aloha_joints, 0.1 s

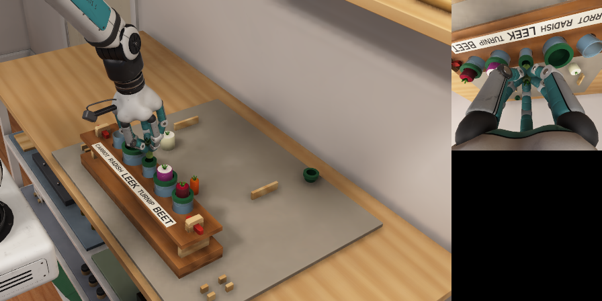R joints -25 10 129 -12 32 8, 466 158 1036, 20 -3 -98, 88 44 16, 10, tips 0 -14 147, 13 -4 147, 8 11 146, -8 10 147, -12 -4 147. Torso joints 754. Base. Camera 9 -740 1729, 49 65 -58, 82 -58 4
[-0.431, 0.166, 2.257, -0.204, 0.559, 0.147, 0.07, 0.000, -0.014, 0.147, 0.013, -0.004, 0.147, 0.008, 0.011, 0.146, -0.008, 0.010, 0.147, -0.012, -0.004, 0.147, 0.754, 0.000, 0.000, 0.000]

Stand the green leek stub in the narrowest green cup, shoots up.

[-0.424, 0.210, 2.200, -0.169, 0.641, 0.104, 0.00, 0.000, -0.004, 0.142, 0.000, 0.000, 0.139, 0.000, 0.001, 0.139, -0.001, 0.000, 0.141, 0.000, -0.001, 0.140, 0.754, 0.000, 0.000, 0.000]
